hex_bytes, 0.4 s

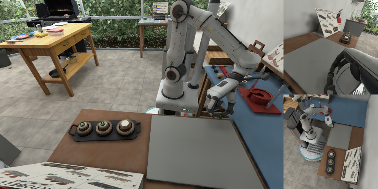R 375 517 445, 5 91 -41, -99 -1 -13, 7, tips 25 45 154, 26 84 157, 9 61 96, -14 58 85, -30 57 77. Camera 580, -2 63 78, 100 3 0

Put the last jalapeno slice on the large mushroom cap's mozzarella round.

87EBD0632714809A0DFFF7FC80F80380080080080080C7D27F48117D77FA80C7E1
